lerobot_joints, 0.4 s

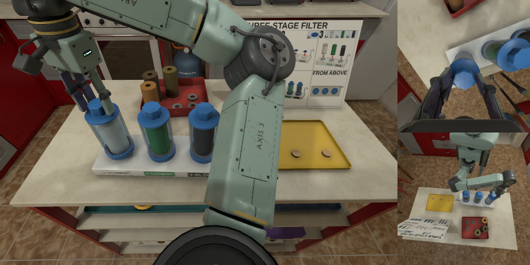R joints 8 111 -61 102 -61 111 -65, 497 309 212, 0 0 -100, -17 -99 0, 50. Torso joints 605. Base. Head 13 48. Camera 233 17 473, 65 15 -74, 22 -98 0
{"j1.pos": 8.2, "j2.pos": 111.5, "j3.pos": -60.9, "j4.pos": 102.4, "j5.pos": -60.6, "j6.pos": 111.2, "j7.pos": -65.0, "grip.pos": 42, "t1.pos": 605.1, "forward.pos": 0.0, "left.pos": 0.0, "turn_left.pos": 0.0, "pan.pos": 12.7, "tilt.pos": 48.0}

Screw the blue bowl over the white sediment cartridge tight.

{"j1.pos": 8.3, "j2.pos": 111.6, "j3.pos": -61.0, "j4.pos": 102.5, "j5.pos": -60.5, "j6.pos": 111.2, "j7.pos": -113.7, "grip.pos": 42, "t1.pos": 606.0, "forward.pos": 0.0, "left.pos": 0.0, "turn_left.pos": 0.0, "pan.pos": 12.5, "tilt.pos": 47.9}
